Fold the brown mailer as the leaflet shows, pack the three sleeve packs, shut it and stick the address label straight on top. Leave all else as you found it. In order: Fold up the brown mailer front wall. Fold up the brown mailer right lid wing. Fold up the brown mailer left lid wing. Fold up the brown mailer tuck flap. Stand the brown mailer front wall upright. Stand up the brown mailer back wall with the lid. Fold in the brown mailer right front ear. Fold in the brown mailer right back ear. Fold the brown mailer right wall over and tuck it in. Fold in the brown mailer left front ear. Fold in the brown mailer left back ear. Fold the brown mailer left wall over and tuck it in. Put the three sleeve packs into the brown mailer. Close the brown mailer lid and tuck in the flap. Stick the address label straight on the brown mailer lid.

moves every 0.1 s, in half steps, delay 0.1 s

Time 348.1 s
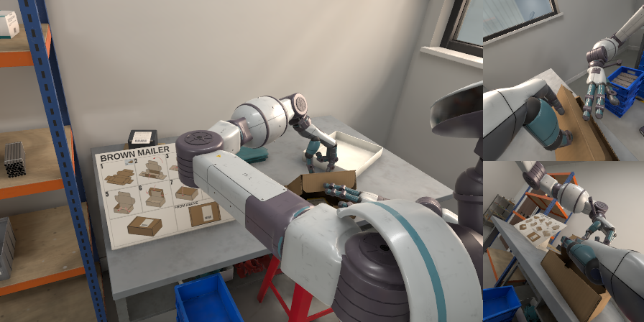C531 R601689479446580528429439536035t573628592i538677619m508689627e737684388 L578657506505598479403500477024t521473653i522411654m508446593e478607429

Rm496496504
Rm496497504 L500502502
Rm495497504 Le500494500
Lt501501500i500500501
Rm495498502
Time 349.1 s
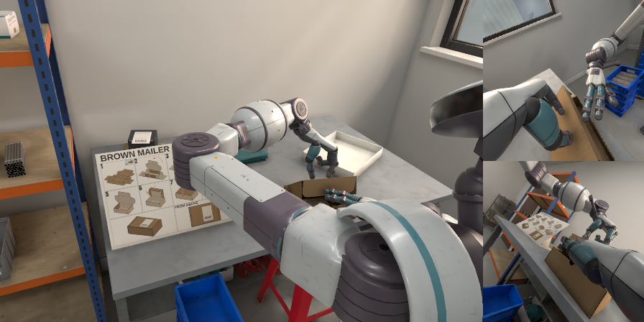C531 R601693476447580528428440535034t573628592i538677619m506687628e737685385 L578660503505598481402500478025t522473653i522411655m508446593e476608427

R501526492496502498500m497501499 L503520486i500500499
R500526496 L503520488504502500500i500501499
R500526498m498501499 L503522488
R500524500m498500500 L501522488504500500500t499499500i500501500
R500520500m498500500 L501522488t500498500i500502500e493500493
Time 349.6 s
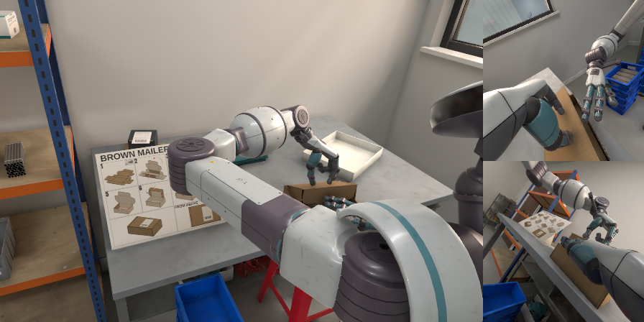C531 R601699474447580528428440536034t573628592i538677619m505688627e738685382 L579664500504599484402501478025t521474653i522411654m508446593e474610425

R500514502 L501522490504500502500t500494499i500505499m500500498
Rm498501499 L503516492t501490498i501509498m500501496
Rm498503497 Lt501493499i501508499
Lt500498500i500504500m500500496
Rm497504495 Lt500503501i500500501m500500496
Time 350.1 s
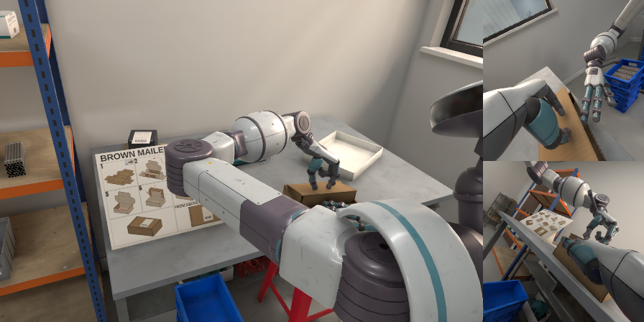C531 R601702474448581527428441536033t573628592i538677619m506686630e738685382 L579667499503599486403500478014t522465652i523416653m508447590e473610424

Rm497505494 Lt500508501i499493501m500500503
Lt500507501i499492501m500499506
R500498500 L500506500t500506501i499492501m500499506
R507496493m497505495 L500510500500502500500t500504501i499493501
R519492484m496505495 L498514500502502500500
